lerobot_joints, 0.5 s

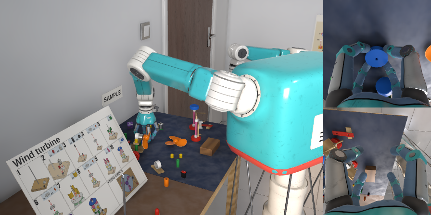R joints 75 39 -59 105 85 -96 -92, 420 -97 162, -2 7 -100, -99 15 3, 67, tips 0 -41 123, 40 0 123, 0 40 123, -40 0 123. L joints 95 41 -126 71 -58 48 -70, 550 271 13, 1 0 -100, -23 -97 0, 38, tips 0 25 123, 26 0 123, 0 -27 123, -25 0 124. Torso joints 421. Base. Camera -645 873 689, 81 -46 -37, -50 -87 -1
{"right_j1.pos": 74.8, "right_j2.pos": 38.8, "right_j3.pos": -59.5, "right_j4.pos": 105.4, "right_j5.pos": 85.2, "right_j6.pos": -96.2, "right_j7.pos": -92.4, "right_grip.pos": 53, "right_thumb_x.pos": 0.0, "right_thumb_y.pos": -41.0, "right_thumb_z.pos": 123.2, "right_index_x.pos": 39.9, "right_index_y.pos": 0.0, "right_index_z.pos": 123.4, "right_middle_x.pos": 0.0, "right_middle_y.pos": 39.7, "right_middle_z.pos": 123.3, "right_ring_x.pos": -39.8, "right_ring_y.pos": 0.0, "right_ring_z.pos": 123.2, "left_j1.pos": 94.9, "left_j2.pos": 40.7, "left_j3.pos": -125.8, "left_j4.pos": 71.2, "left_j5.pos": -57.8, "left_j6.pos": 47.6, "left_j7.pos": -70.5, "left_grip.pos": 30, "left_thumb_x.pos": 0.0, "left_thumb_y.pos": 24.8, "left_thumb_z.pos": 123.2, "left_index_x.pos": 26.0, "left_index_y.pos": 0.0, "left_index_z.pos": 123.5, "left_middle_x.pos": 0.0, "left_middle_y.pos": -26.6, "left_middle_z.pos": 123.2, "left_ring_x.pos": -25.2, "left_ring_y.pos": 0.0, "left_ring_z.pos": 123.6, "t1.pos": 421.3, "forward.pos": 0.0, "left.pos": 0.0, "turn_left.pos": 0.0}

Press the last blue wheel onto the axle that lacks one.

{"right_j1.pos": 65.2, "right_j2.pos": 44.7, "right_j3.pos": -49.9, "right_j4.pos": 109.1, "right_j5.pos": 88.1, "right_j6.pos": -83.7, "right_j7.pos": -91.4, "right_grip.pos": 60, "right_thumb_x.pos": 0.0, "right_thumb_y.pos": -43.9, "right_thumb_z.pos": 123.0, "right_index_x.pos": 43.9, "right_index_y.pos": 0.0, "right_index_z.pos": 123.2, "right_middle_x.pos": 0.0, "right_middle_y.pos": 44.7, "right_middle_z.pos": 123.2, "right_ring_x.pos": -43.8, "right_ring_y.pos": 0.0, "right_ring_z.pos": 123.0, "left_j1.pos": 96.2, "left_j2.pos": 41.9, "left_j3.pos": -125.5, "left_j4.pos": 72.8, "left_j5.pos": -58.0, "left_j6.pos": 47.7, "left_j7.pos": -70.1, "left_grip.pos": 17, "left_thumb_x.pos": 0.0, "left_thumb_y.pos": 11.5, "left_thumb_z.pos": 117.6, "left_index_x.pos": 6.0, "left_index_y.pos": 0.0, "left_index_z.pos": 114.5, "left_middle_x.pos": 0.0, "left_middle_y.pos": -6.7, "left_middle_z.pos": 114.6, "left_ring_x.pos": -5.2, "left_ring_y.pos": 0.0, "left_ring_z.pos": 114.6, "t1.pos": 421.2, "forward.pos": 0.1, "left.pos": 0.0, "turn_left.pos": 0.0}
